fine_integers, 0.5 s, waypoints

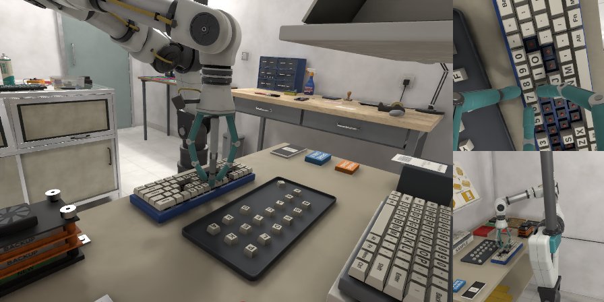R 437 -362 49, 0 0 -100, -69 73 0, 24, tips 0 -18 200, 16 9 200, -16 9 200. Base. Camera 802 -766 300, -60 73 -33, 76 65 7
43695,-36237,4913,-11622,29174,-15,2367,0,-1823,19990,1580,927,19972,-1554,938,19951,0,0,0

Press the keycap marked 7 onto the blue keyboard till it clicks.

43698,-36247,5387,-11622,29173,-16,2363,0,-1837,19987,1606,929,19968,-1546,892,19948,0,-4,4
